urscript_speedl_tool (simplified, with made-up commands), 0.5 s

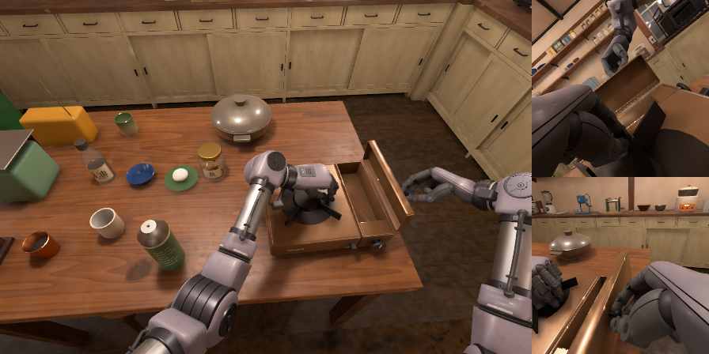R 360 539 367, -62 78 1, -4 -5 100, 0, tips 15 42 123, 22 64 125, 5 47 122, -12 43 56, -28 40 51. L 177 604 408, 51 86 5, -86 51 -6, 0, tips 15 -47 122, 21 -53 126, 5 -49 125, -11 -41 62, -27 -38 57. Base. Head 14 52. Camera 1406, 0 78 62, 100 0 0

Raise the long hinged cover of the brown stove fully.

right: speedl(in_tool([-0.070, -0.001, -0.008, -0.02, 0.32, 0.01]), a=5)
right: rq_move(255)
right: set_thumb([0.000, -0.001, 0.002])
right: set_index([0.000, -0.008, -0.004])
right: set_middle([0.000, -0.008, -0.007])
right: set_ring([0.000, 0.000, 0.000])
right: set_little([0.000, 0.002, 0.000])
left: speedl(in_tool([0.000, -0.005, -0.009, 0.00, 0.00, 0.00]), a=5)
left: rq_move(255)
left: set_thumb([0.000, 0.000, 0.000])
left: set_index([0.000, 0.000, 0.000])
left: set_middle([0.000, -0.003, 0.000])
left: set_ring([0.000, 0.000, 0.000])
left: set_little([0.000, 0.000, 0.000])
set_base([0.000, 0.000, 0.000])
set_head([0.00, 0.00])
